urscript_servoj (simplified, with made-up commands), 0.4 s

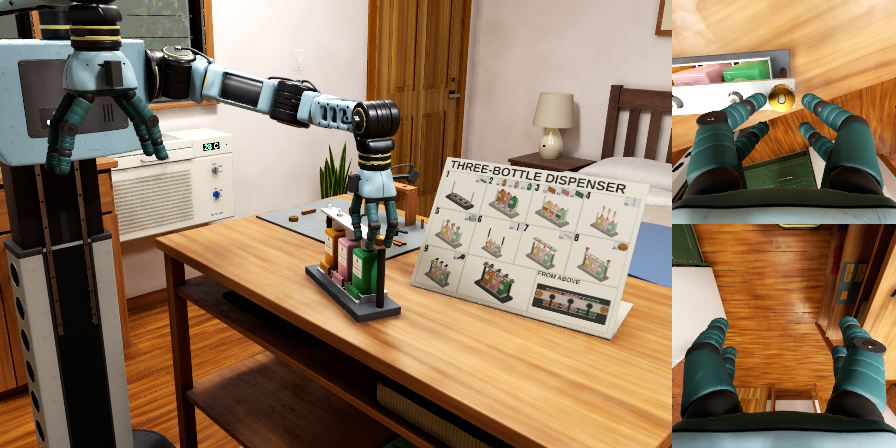R joints 115 21 -101 65 -69 98 133, 555 -126 383, 0 0 -100, 0 100 0, 112, tips 19 -66 131, 19 66 131, -19 66 131, -19 -66 131. L joints 71 42 -65 61 -108 93 -7, 586 348 168, 0 0 -100, 93 -38 0, 35, tips 19 26 131, 19 -26 132, -19 -25 131, -19 25 131. Torso joints 796. Base. Camera 1353 -445 548, -70 64 -31, 67 74 1
right: servoj([2.0011, 0.3728, -1.7582, 1.1291, -1.2009, 1.7171, 2.3184])
right: rq_move(0)
right: set_thumb([0.019, -0.066, 0.131])
right: set_index([0.019, 0.066, 0.131])
right: set_middle([-0.019, 0.066, 0.131])
right: set_ring([-0.019, -0.066, 0.131])
left: servoj([1.2383, 0.7374, -1.1405, 1.0669, -1.8866, 1.6218, -0.1217])
left: rq_move(174)
left: set_thumb([0.019, 0.026, 0.131])
left: set_index([0.019, -0.026, 0.132])
left: set_middle([-0.019, -0.025, 0.131])
left: set_ring([-0.019, 0.025, 0.131])
set_torso([0.796])
set_base([0.000, 0.000, 0.0000])

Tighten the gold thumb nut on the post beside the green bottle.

left: servoj([1.2342, 0.7486, -1.1388, 1.0809, -1.8841, 1.6222, -0.1202])
left: rq_move(175)
left: set_thumb([0.019, 0.026, 0.132])
left: set_middle([-0.019, -0.026, 0.131])
left: set_ring([-0.019, 0.026, 0.131])
set_base([0.000, 0.000, 0.0002])
